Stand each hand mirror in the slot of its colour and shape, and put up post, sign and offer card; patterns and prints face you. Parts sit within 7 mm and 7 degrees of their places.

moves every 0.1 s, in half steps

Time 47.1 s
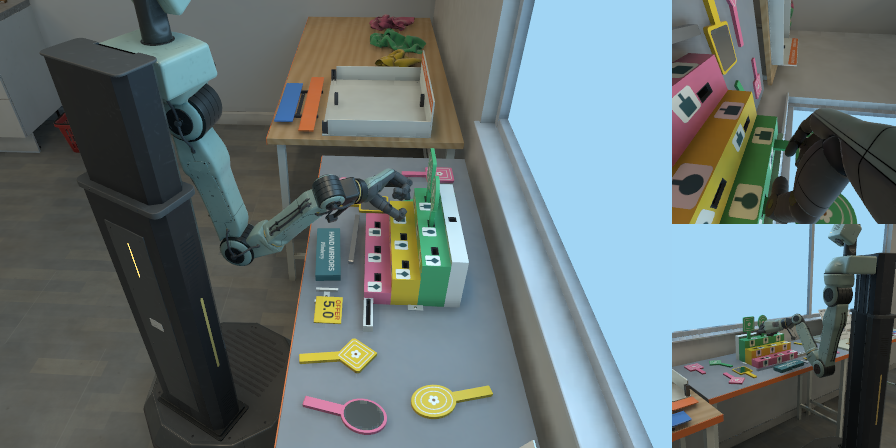C539 R548706526583554487529479593021t522528629i523584631m508552589r487549579e431733518

R494496534520522519500
R495496533522522519500
R495496533522524519500
R496496535521524517500
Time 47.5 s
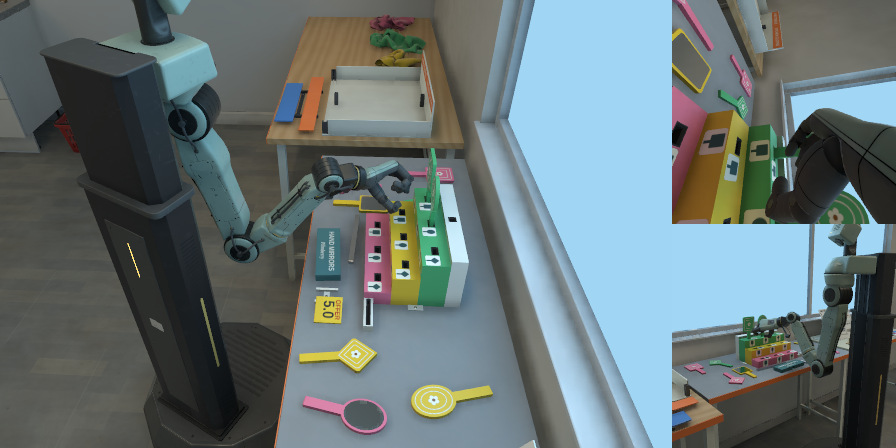C539 R546706533571568483549470582021t522528629i523584631m508552589r487549579e432733520

R497496537521524517500
R499496536521524517500
R501498535519526518500
R499500536519526518500
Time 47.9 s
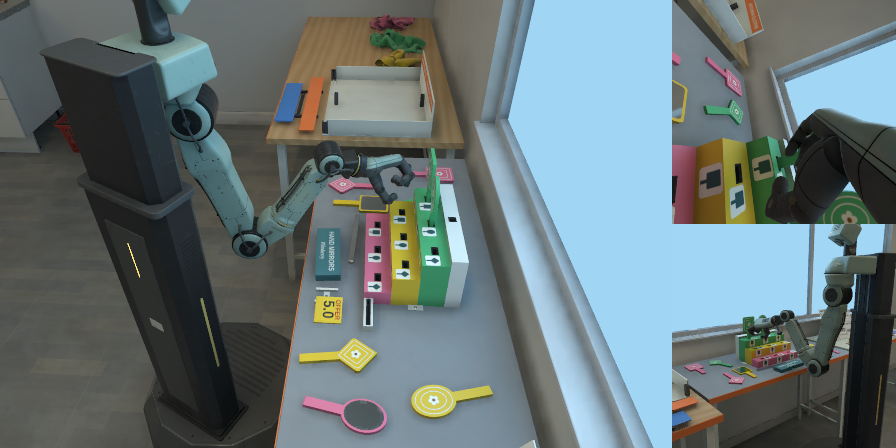C539 R545706541557580481568467566021t522528629i523584631m508552589r487549579e437732523

R500500538518526516500
R502502539518526516500
R502504539517528517500
R504504538517528517500
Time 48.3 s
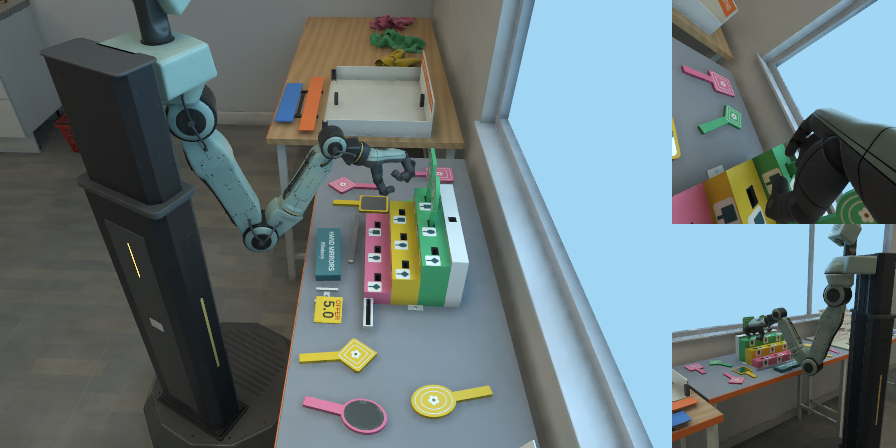C539 R545707550543589482584469545021t522528629i523584631m508552589r487549579e443730528

R504504538517528517500
R504506538515528517500
R504506538514530516500
R506508537513530514500
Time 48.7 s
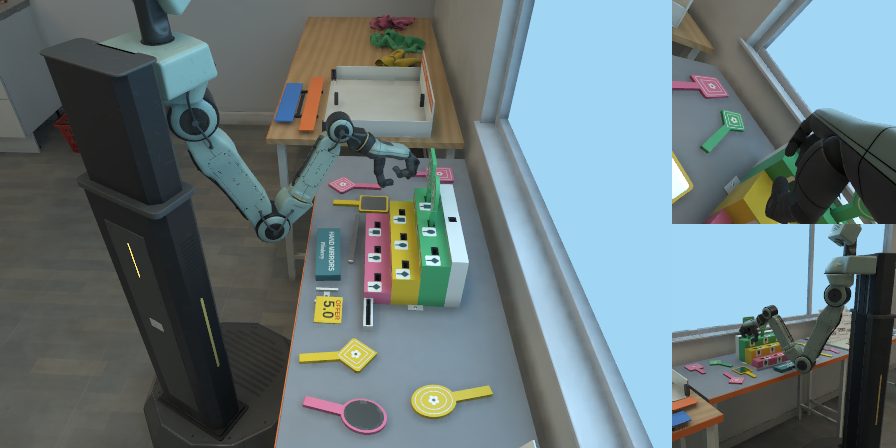C539 R545709558527595485595476521021t522528629i523584631m508552589r487549579e450727535

R509510538512530512500
R512510536512532512500
R514510535512532512500
R516512534511532510500
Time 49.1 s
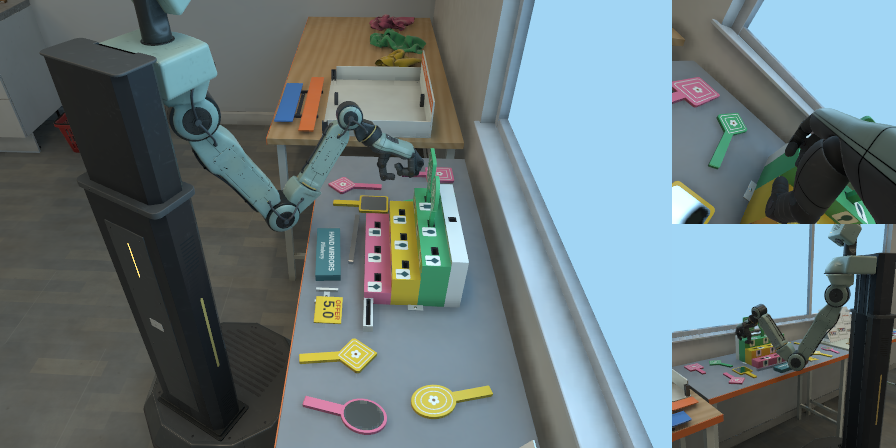C539 R548711566515598489599484495021t522528629i523584631m508552589r487549579e456723543

R520514533510534508500
R523516531510534507500
R523518531510534507500
R528520531509534505500
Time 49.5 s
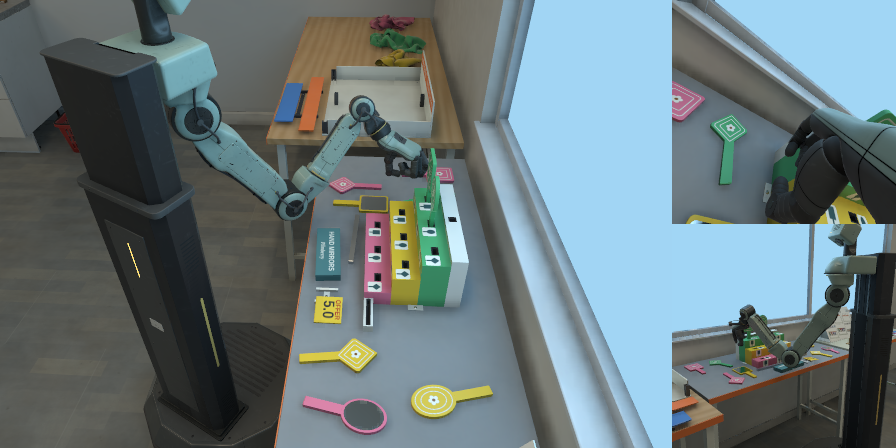C539 R553715573507600494594491467021t522528629i523584631m508552589r487549579e462718550

R530520530507534506500
R531522530506536504500
R533524529506536504500
R530526528505536502500
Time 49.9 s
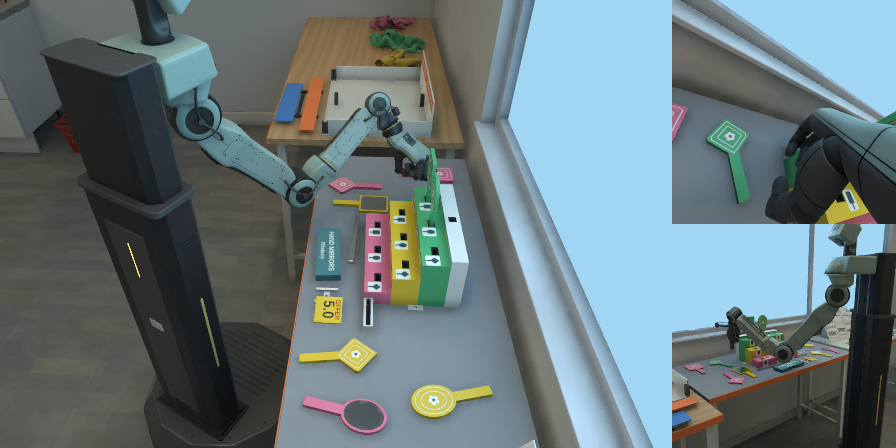C539 R559721580502600497582496442021t522528629i523584631m508552589r487549579e468711557

R530524526505536502500
R530524526505536502500
R527524525503536501500
R523524522500536500500
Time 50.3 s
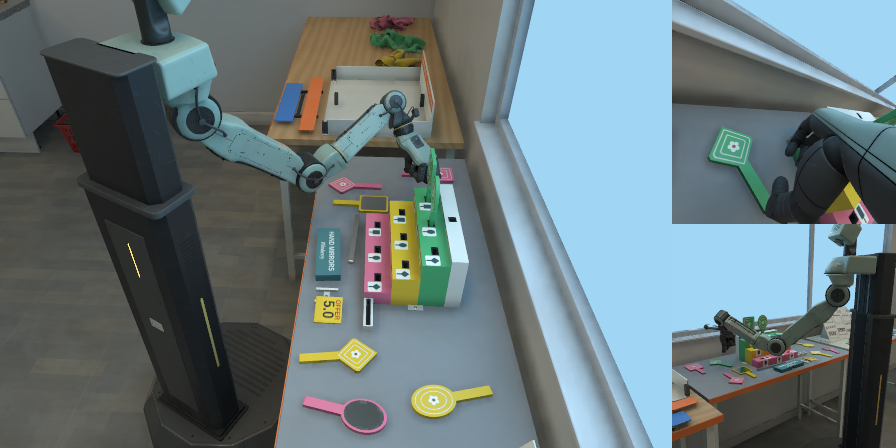C539 R566726586500600499562499422021t522528629i523584631m508552589r487549579e476702563

R520524519500534500500
R517526517499534498500
R513532514499536498500
R509540509499532498500
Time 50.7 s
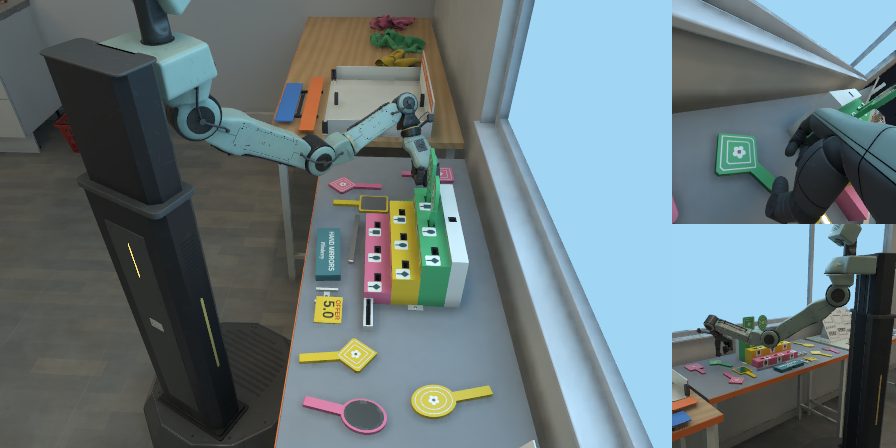C539 R569733589500600498539498408021t522528629i523584631m508552589r487549579e482692569

R504544505497526497500
R501540502497516499500
R498528501500506500500
R498514501
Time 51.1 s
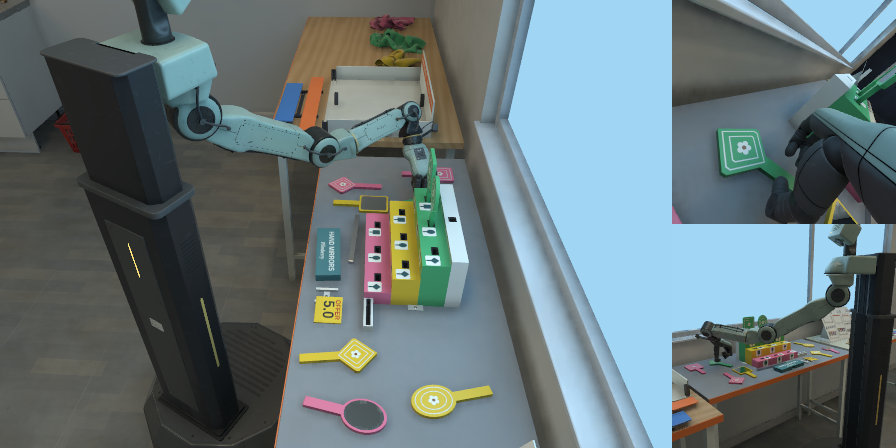C539 R569741590500600496529496404021t522528629i523584631m508552589r487549579e485686571

hold
hold
hold
R502516499
R501530497499502498500
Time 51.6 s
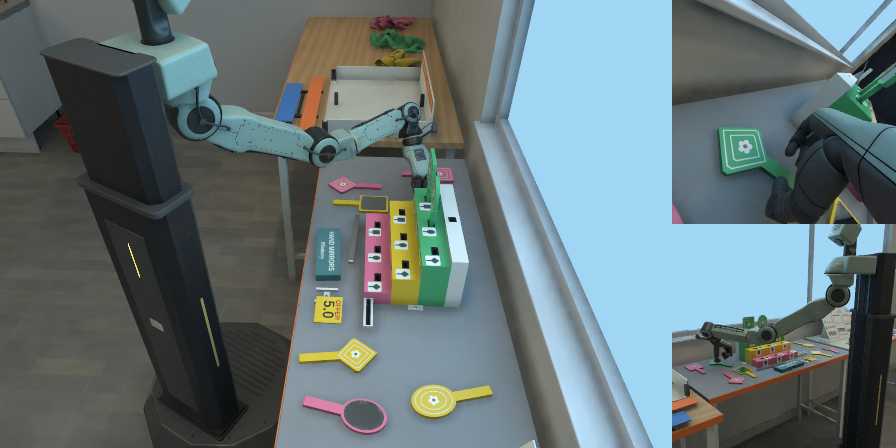C539 R569742590501600496529496404021t522528629i523584631m508552589r487549579e485686571

R500532500
R500528500
R500522500
R500514500
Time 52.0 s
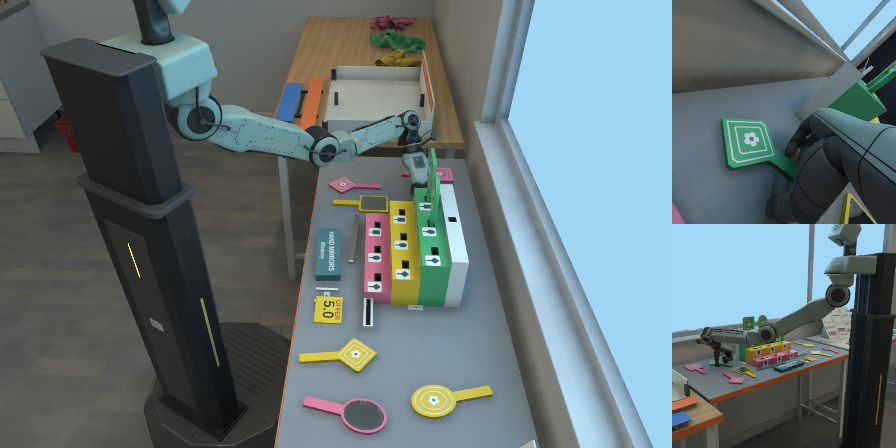C539 R569749589501600496528496404021t522528629i523584631m508552589r487549579e485686572

R500506500
hold
hold
Rt500502501i500498500
Rt500505500i500495500
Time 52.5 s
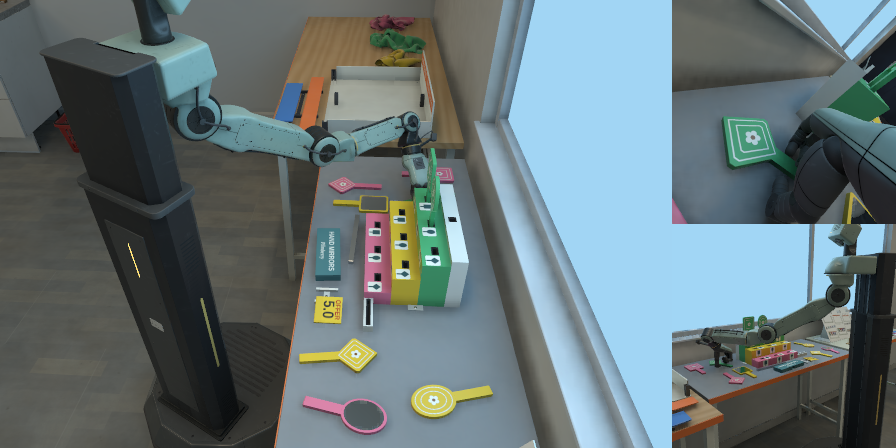C539 R569749589501600496528496404020t522528628i523583631m508552589r487549579e485686572

hold
R500504500i500495500
Rt500502500i500495500
Ri500495500
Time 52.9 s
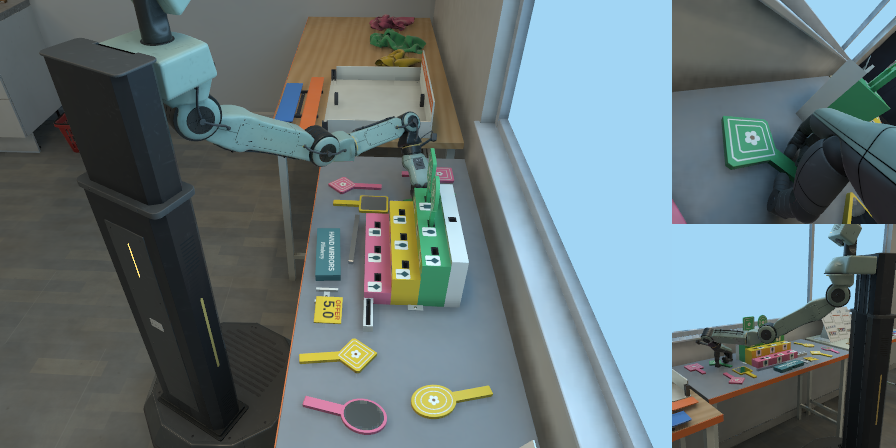C539 R569749589501600496528496404012t522533628i523577631m508552589r487549579e485685572

Rt500502500i500495500
Rt500503500i500495500
Rt500504500i500495500
Rt500501500i500498499
Rt501505498i501495497m500500497r500500498
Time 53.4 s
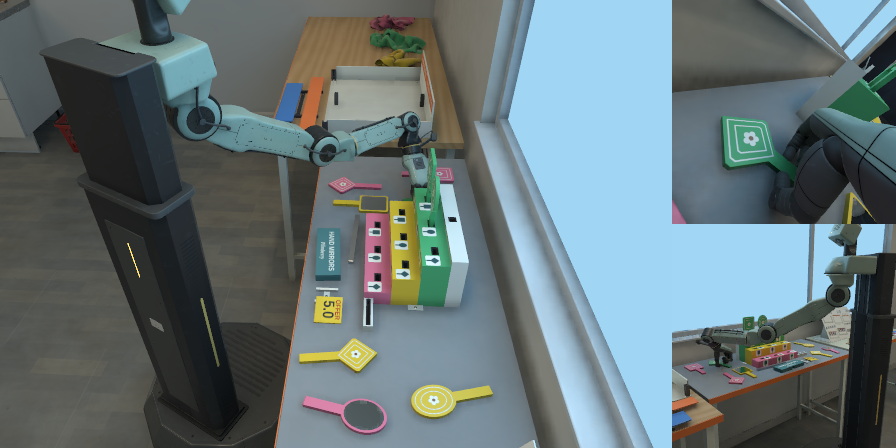C539 R570749589502600496528496404008t522535629i524573631m508552589r487549579e485685572

Rt501509496i502491495m500500496r500500496
Rt501510496
R500496500t501510496i502489495m500500496r500500497
R499488498m500500496r500500497
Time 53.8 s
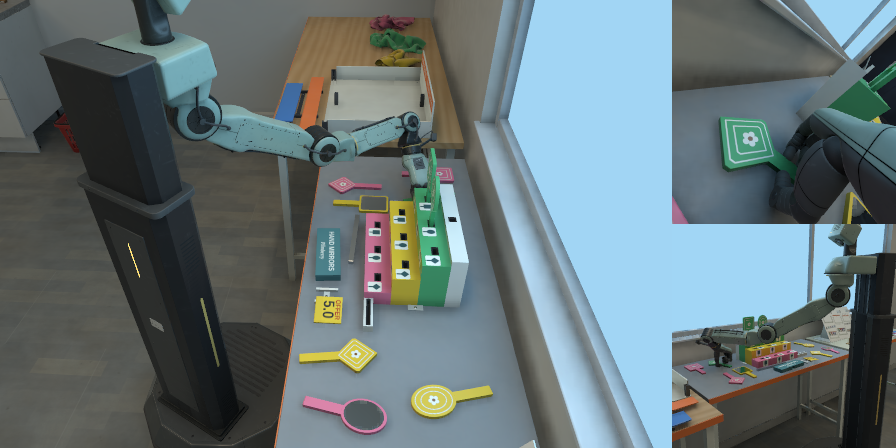C539 R569749590501600496528496404007t522537628i524573630m508552585r487549575e485685572

R500480500m500500496r500500497
R500474500m500500496r500500497
R500466500m500500496r500501497
R500464500
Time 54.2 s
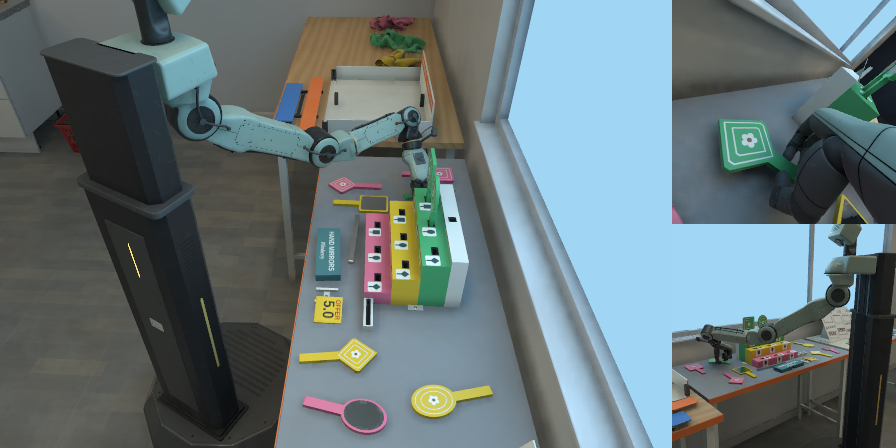C539 R569744589501600496528496404007t522537628i524573630m508553580r487549572e485686571

R500476500m500501497r500501497
hold
hold
R503484501t502510496m500501499r500501498
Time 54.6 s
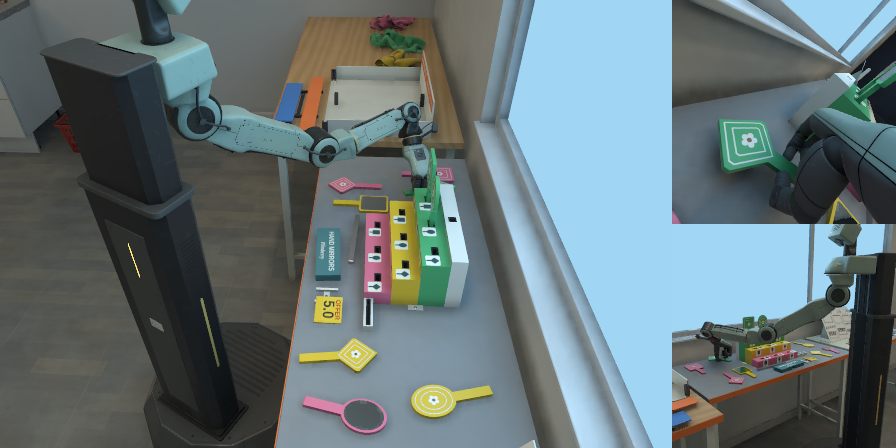C539 R569741589501600496528496404007t522537628i524573630m508554577r487550569e485686571

R504464500
R513438494500500496500
R525418486500500491500
R532408479499500487500
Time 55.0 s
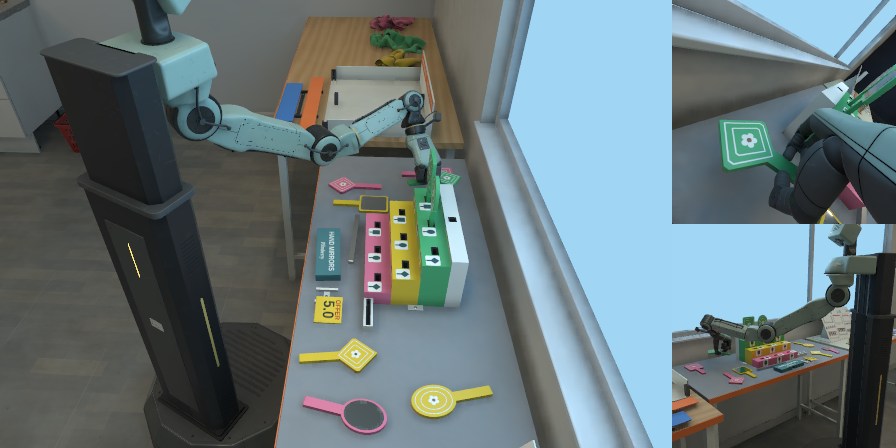C539 R573728588505600496528495404008t522537629i524573630m508554576r487551567e486684571

R535408471498500486500
R539410464499502483500
R539412460500502480500
R535416453499504478500
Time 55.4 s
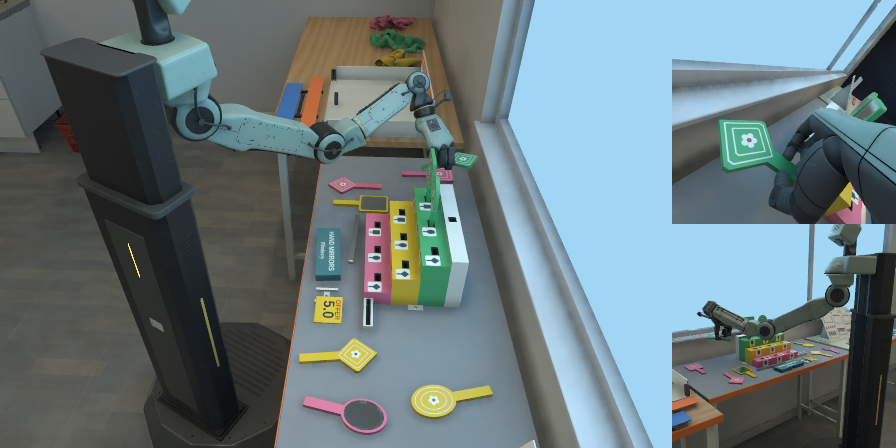C539 R582708581517598496527491404008t522537629i524573630m508554576r487551567e490682569

R535418446500504476500
R531424439499504474500
R525428431501506473500
R520434425503508472500
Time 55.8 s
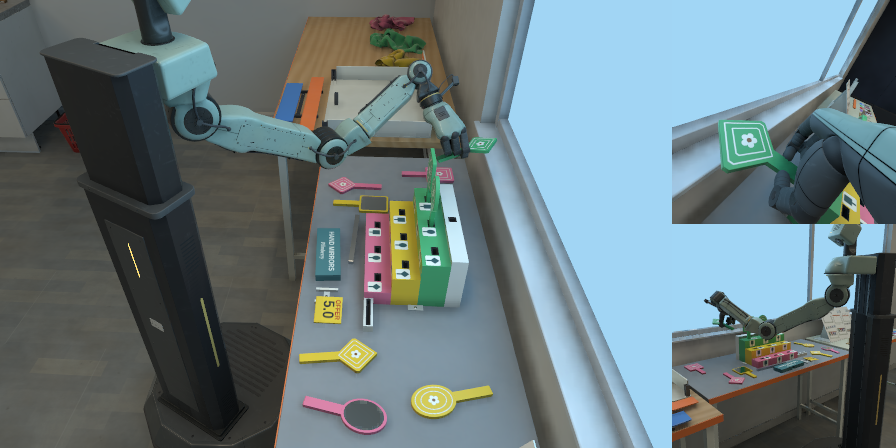C539 R589691567535593495521487403008t522537629i524573630m508554576r487551567e492683563

R517440417502508471500
R512450411502506471500
R507458406503506472500
R501464402505506473500
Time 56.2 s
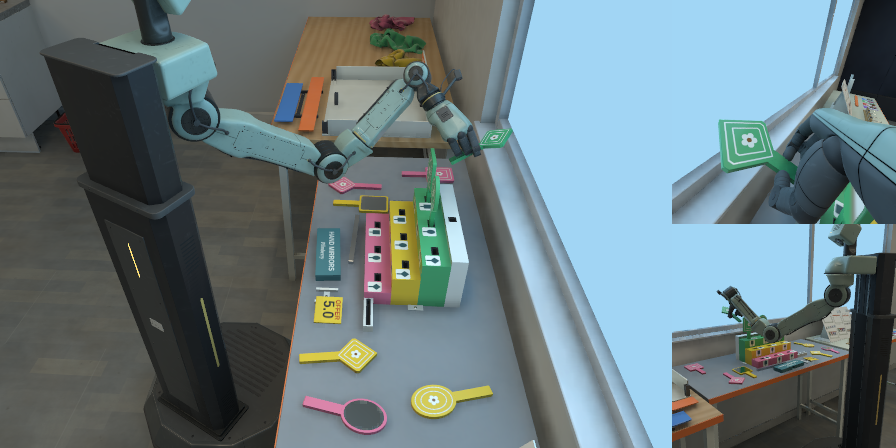C539 R593679548554584495513486402008t522537629i524572630m508554576r487551567e491690554

R497470398505506473500
R492480396505506473500
R487486396507506472500
R481490397507506472500
